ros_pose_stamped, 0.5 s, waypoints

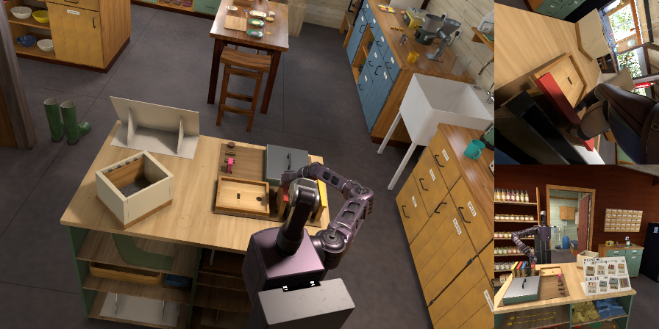R 595 -288 132, 35 -11 -93, 30 95 0, 9, tips 13 24 104, 13 54 105, 6 37 56, -8 34 50, -18 33 45. Base. Camera -500 415 1327, 69 -31 -65, -27 -95 17
pose: {position: {x: 0.5951, y: -0.2883, z: 0.1320}, orientation: {x: 0.149, y: 0.971, z: -0.028, w: 0.186}}
gripper: {position: 0.0086}
thumb: {thumb_x: 0.0128, thumb_y: 0.0241, thumb_z: 0.1042}
index: {index_x: 0.0131, index_y: 0.0539, index_z: 0.1053}
middle: {middle_x: 0.0056, middle_y: 0.0366, middle_z: 0.0556}
ring: {ring_x: -0.0081, ring_y: 0.0339, ring_z: 0.0503}
little: {little_x: -0.0176, little_y: 0.0328, little_z: 0.0449}
base: {forward: 0.0000, left: 0.0000, turn_left: 0.000}

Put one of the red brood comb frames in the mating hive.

pose: {position: {x: 0.5744, y: -0.2767, z: 0.1958}, orientation: {x: 0.149, y: 0.971, z: -0.028, w: 0.187}}
gripper: {position: 0.0000}
thumb: {thumb_x: 0.0135, thumb_y: 0.0343, thumb_z: 0.1014}
index: {index_x: 0.0147, index_y: 0.0429, index_z: 0.1020}
middle: {middle_x: 0.0056, middle_y: 0.0370, middle_z: 0.0534}
ring: {ring_x: -0.0080, ring_y: 0.0349, ring_z: 0.0476}
little: {little_x: -0.0176, little_y: 0.0338, little_z: 0.0434}
base: {forward: 0.0000, left: -0.0001, turn_left: 0.000}
